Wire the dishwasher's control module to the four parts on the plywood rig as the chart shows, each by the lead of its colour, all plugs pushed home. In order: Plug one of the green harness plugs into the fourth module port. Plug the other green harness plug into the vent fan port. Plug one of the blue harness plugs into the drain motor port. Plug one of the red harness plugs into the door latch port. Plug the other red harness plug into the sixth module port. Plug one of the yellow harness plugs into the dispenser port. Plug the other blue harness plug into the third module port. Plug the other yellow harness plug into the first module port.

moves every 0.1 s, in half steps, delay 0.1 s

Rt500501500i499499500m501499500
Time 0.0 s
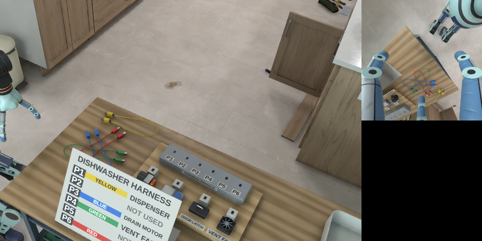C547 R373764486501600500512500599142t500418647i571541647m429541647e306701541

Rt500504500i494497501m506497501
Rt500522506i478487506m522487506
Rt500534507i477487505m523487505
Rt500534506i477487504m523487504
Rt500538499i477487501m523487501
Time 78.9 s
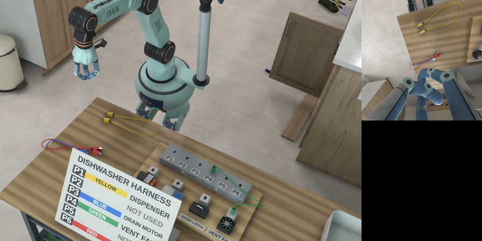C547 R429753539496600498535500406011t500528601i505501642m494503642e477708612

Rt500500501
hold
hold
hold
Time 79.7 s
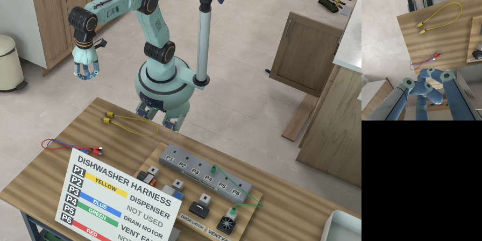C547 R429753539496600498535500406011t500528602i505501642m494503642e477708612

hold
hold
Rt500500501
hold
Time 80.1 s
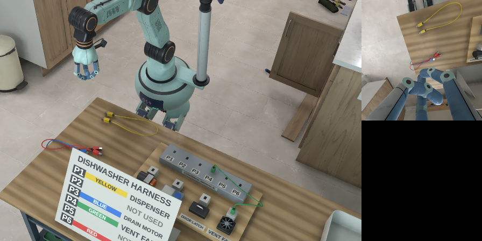C547 R429753539496600498535500406011t500528601i505501642m494503642e477708612

hold
hold
hold
Rt500500499
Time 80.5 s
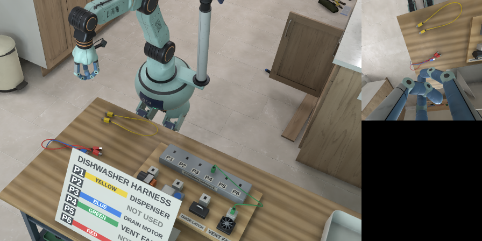C547 R429753539496600498535500406011t500528602i505501642m494503642e477708612

hold
hold
hold
hold
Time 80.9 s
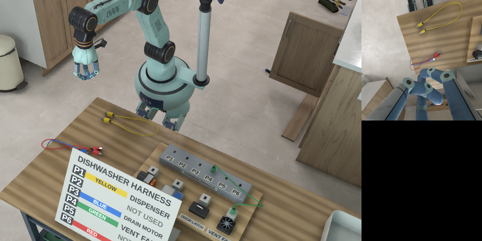C547 R429753539496600498535500406011t500528601i505501642m494503642e477708612

Rt500500501
hold
hold
hold
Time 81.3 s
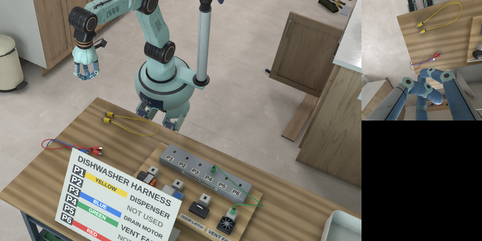C547 R429753539496600498535500406011t500529602i505501642m494503642e477708612

hold
Rt500500499
hold
hold
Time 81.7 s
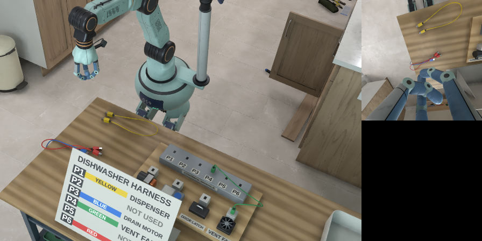C547 R429753539496600498535500406011t500528602i505501642m494503642e477708612

hold
hold
Rt500500501
hold
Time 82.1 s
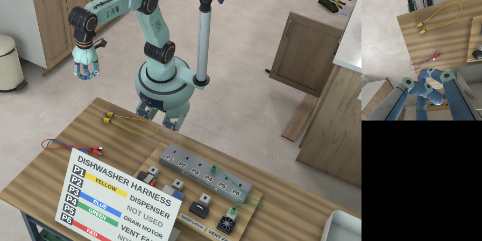C547 R429753539496600498535500406011t500528601i505501642m494503642e477708612

hold
hold
hold
Rt500500499
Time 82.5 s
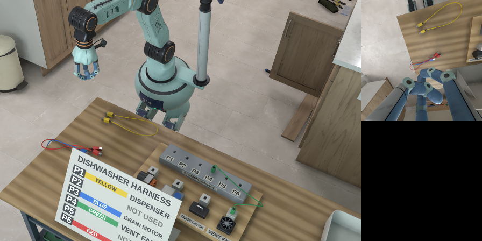C547 R429753539496600498535500406011t500528602i505501642m494503642e477708612

hold
hold
hold
hold
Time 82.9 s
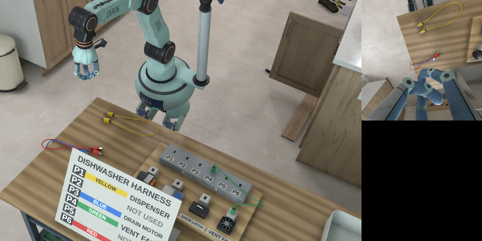C547 R429753539496600498535500406011t500528601i505501642m494503642e477708612

Rt500500501
hold
hold
hold
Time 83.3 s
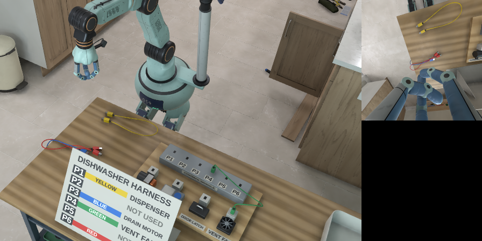C547 R429753539496600498535500406011t500529602i505501642m494503642e477708612

hold
Rt500500499
hold
hold
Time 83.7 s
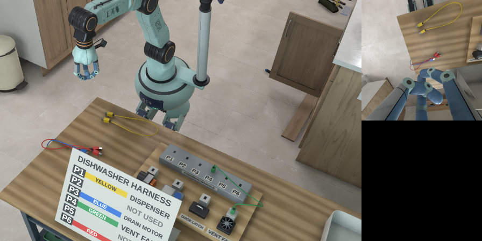C547 R429753539496600498535500406011t500528602i505501642m494503642e477708612

hold
hold
Rt500500501
hold
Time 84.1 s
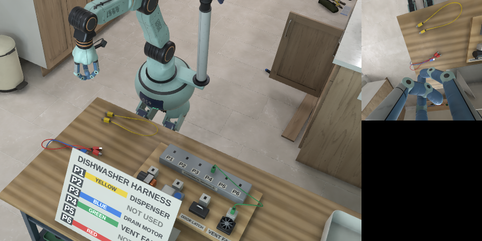C547 R429753539496600498535500406011t500528601i505501642m494503642e477708612

hold
hold
hold
Rt500500499
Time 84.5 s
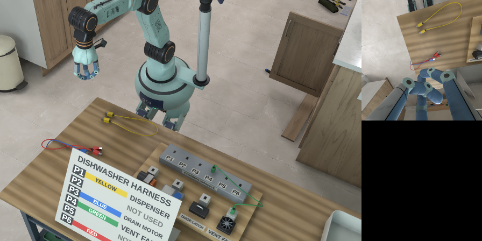C547 R429753539496600498535500406011t500528602i505501642m494503642e477708612

hold
hold
hold
hold
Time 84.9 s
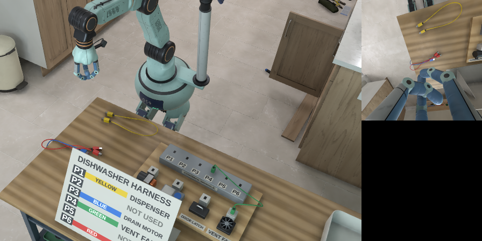C547 R429753539496600498535500406011t500529601i505501642m494503642e477708612

Rt500500501
hold
hold
hold
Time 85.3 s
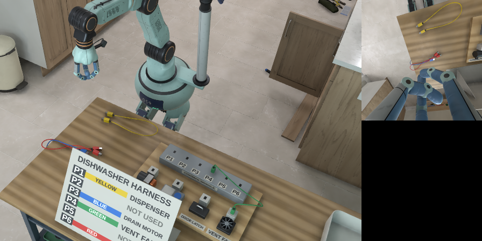C547 R429753539496600498535500406011t500529602i505501642m494503642e477708612

hold
Rt500500499
Ri500502504m501500503
hold
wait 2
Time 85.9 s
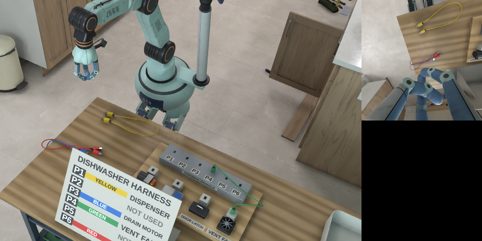C547 R429753539496600498535500406013t500529602i507503645m493504645e477708612

Rt500500501
hold
hold
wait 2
Rt500500499
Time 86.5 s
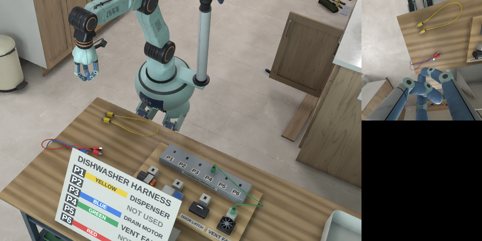C547 R429753539496600498535500406013t500529602i507503646m493504646e477708612

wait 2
R495500465494502501500
R490502431487506506500
R485512405483514506500t500500501
R486524398480524506500
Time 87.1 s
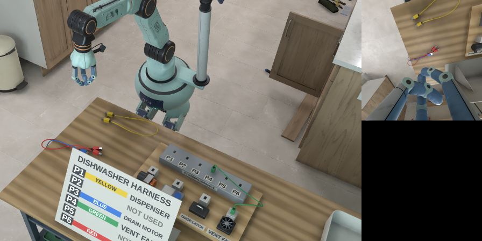C547 R427753529493599492531495405013t500529602i507503646m493504646e475711608

R488558418486532500500
R492590442494538494500
R494610464497544492500
R495616477499546491500t500500499
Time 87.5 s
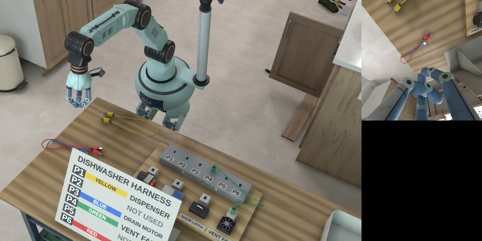C547 R425768513492599487506488401013t500528603i507503646m493504646e471718597

R499614487501544490500
R499616491504542491500
R499616491505538492500
R497616492506534494500
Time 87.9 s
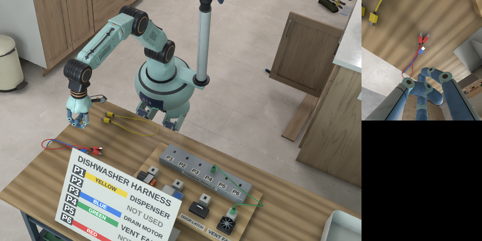C547 R424793510495600491473491404013t500529602i507503646m493504646e468722592

R499602494507524493500t500500501
R500590496508514495500
R499568498507504496500
R500550500505500497500
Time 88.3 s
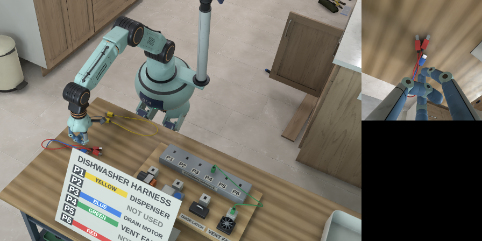C547 R424815509499600498459498409013t500529602i507503646m493504646e465730585

R500526500
Rt500500499
R500498500500500500500
R500498500
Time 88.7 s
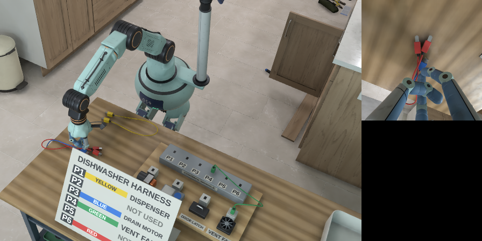C547 R424819509500600500459500409013t500529602i507503646m493504646e463733583

hold
hold
Rt500500501
R500500500
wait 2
R500508500
R497516499t500500499
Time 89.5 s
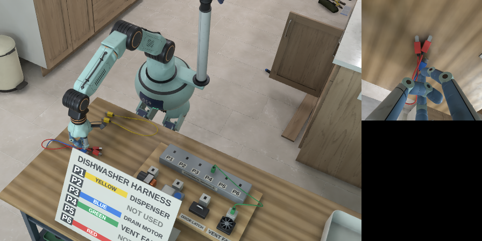C547 R424819509500600500459500409013t500528603i507503646m493504646e463733583

R496518500
R497518499
R497516499
R500516500
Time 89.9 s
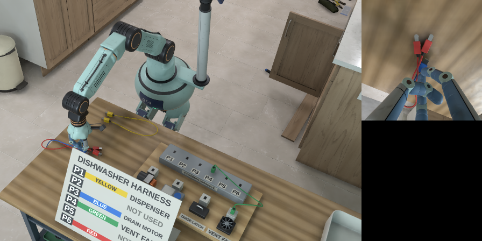C547 R423823509500600500459500409013t500529602i507503646m493504646e463734582

R500512500t500500501
R500506500
R500502500
hold
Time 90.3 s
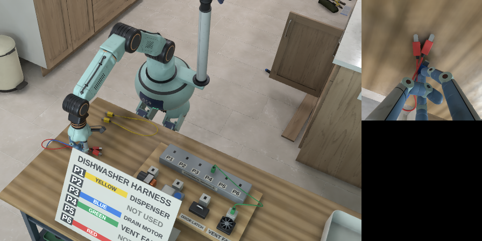C547 R423825509500600500459500409013t500529602i507503646m493504646e462735581

hold
Rt500500499
hold
R500502500
hold
R500504500
Rt500500501m502499499
Rm503499498
R502502499i497501499m504498498
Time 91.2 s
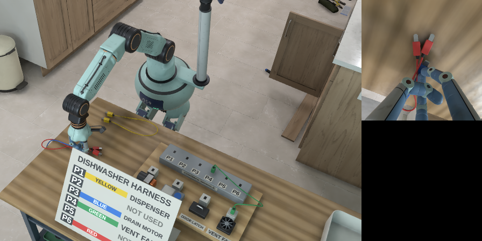C547 R423825509500600499459499409013t500529602i507503646m493504646e462735581

R506502494502502499500i495501498m503499498
R512502485502506499500i496501498m502499499
R517504478500508500500t500500499i498501499m501500499
R521504477501510502500i499500500
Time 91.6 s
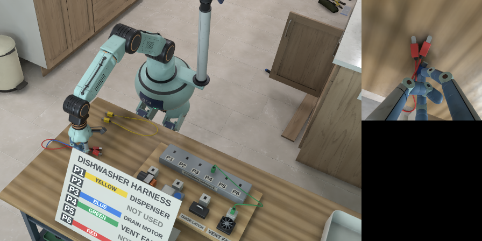C547 R425826507500600500457500410012t500529603i506503645m493503646e463736580

R523502476500512500500m503501500
R522502475500512500500m505501500
R518502477500510500500m503501500
R515504483500506500500t500500501m502500499
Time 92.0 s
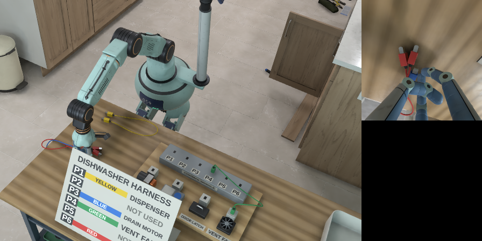C547 R429826502500600500450500414013t500529602i507503646m494503646e464739577

R508502490m501500499
R502504496500502500500
R500504500
hold
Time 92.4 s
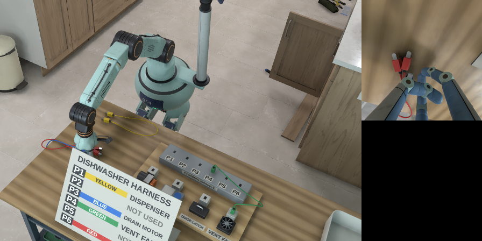C547 R431827500500600501447500415013t500529603i507503646m493504646e465740576

R500502500t500500499
hold
hold
hold
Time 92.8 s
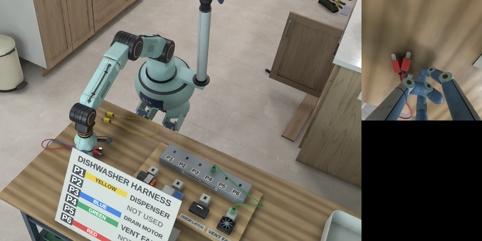C547 R431827500500600501447500415013t500529602i507503646m493504646e465741576

R504502507490494504500
R509504511482490509500t500500501
R511502514479488511500
R513504513479486511500
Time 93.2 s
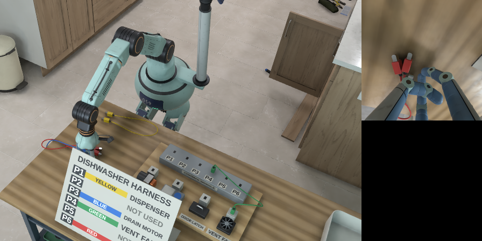C547 R432828501497600494450493414013t500529602i507503646m493504646e466735579

R512506511479488511500
R510504512479488511500
R510504512479488508500t500500499
R511506514479488508500
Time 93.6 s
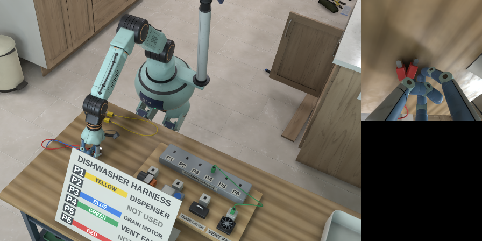C547 R434829503490597477460475412013t500529603i507503646m493504646e470726587

R510504515485492507500
R509504518493496504500i497498498
R506504517495498503500i497497497m502499499
R507504519496498500500t500500501
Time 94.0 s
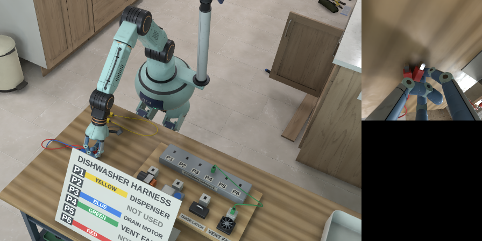C547 R436829506487593466467464413014t500529602i506504646m493504646e472721592

R507502519496498500500i498498498m503497498
R507502519496498500500i499500500m504495498
R507502519496498500500m505494496
R506502517497498502500m505493497
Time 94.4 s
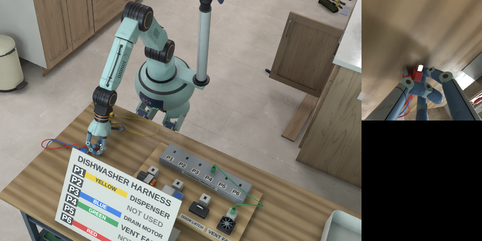C547 R438829509486591462469460414013t500529603i506502645m494504646e473718596

R496504512497500502500t500500499m504496497
R485504507500504500500i497499499m501500499
R477504505m500502501
R473504503500504500500i493498498
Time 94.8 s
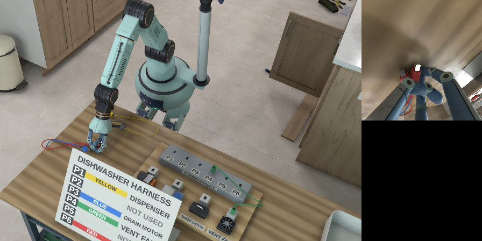C547 R437829512485590460469457415012t500529602i508504646m495500644e474717598

R473502503500506500500i491496496m500502501
R475502502t500500501i489495495m499503501
R475504502500504500500i494497497m500502501
R476504503500506500500i498498498m501502500
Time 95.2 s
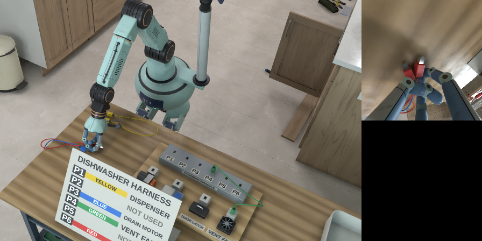C547 R432829513484590460466457416012t500529602i506504646m494501645e472717598

R480504498500510500500i499499499
R482504490500514500500i499499499
R485504483502518499500t500500499i498499499
R488504481503522501500i497498498
